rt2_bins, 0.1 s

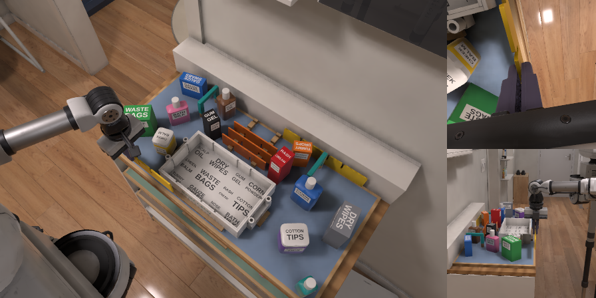R 492 246 114, 0 0 -100, -100 -1 0, 3. Base. Camera 319 -255 908, 38 34 -86, 64 -77 -3

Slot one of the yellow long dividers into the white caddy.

0 131 119 141 128 128 128 254 128 128 128
